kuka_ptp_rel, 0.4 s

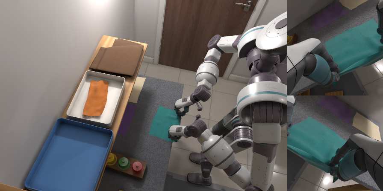R joints 32 45 -82 133 -1 -84 88, 319 -51 34, -10 8 -99, 99 -1 -10, 0, tips 22 49 153, 33 64 155, 6 61 154. L joints -16 27 -24 134 -2 -74 38, 323 130 34, -10 -7 -99, -100 0 10, 0, tips 19 -48 153, 29 -63 155, 5 -62 154. Torso joints 569. Base. Camera 420 898 1522, 10 -57 -82, -97 -23 4

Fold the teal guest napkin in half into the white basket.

R: PTP_REL {A1 -0.13, A2 0.06, A3 -0.05, A4 0.13, A5 -0.18, A6 -0.05, A7 0.05}
R: SET_thumb({thumb_x -1.9, thumb_y -12.6, thumb_z 5.4})
R: SET_index({index_x 0.7, index_y 10.0, index_z 3.6})
R: SET_middle({middle_x -0.3, middle_y 9.3, middle_z 2.7})
L: PTP_REL {A1 -0.10, A2 -0.02, A3 -0.05, A4 -0.04, A5 -0.12, A6 0.12, A7 0.03}
